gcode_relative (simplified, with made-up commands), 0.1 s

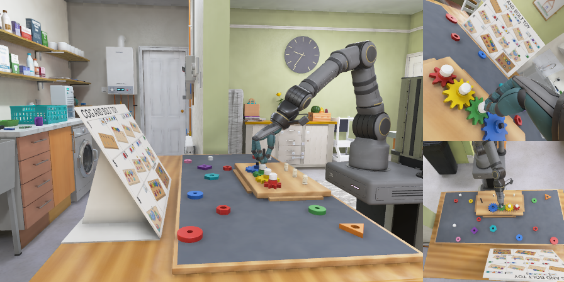R 512 157 84, 0 0 -100, 100 -1 0, 0, tips 13 33 105, 18 43 106, 3 42 106. Base. Camera 753 986 265, -10 -98 -14, -100 10 1

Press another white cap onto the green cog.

G91 G1 X0.5 Y0.5 Z-2.4 A0.0 B0.0 C0.0 S0.2
M100 (thumb) -0.1 3.0 -0.8
M100 (index) 0.0 -3.4 -1.1
M100 (middle) 0.0 -1.7 -1.0
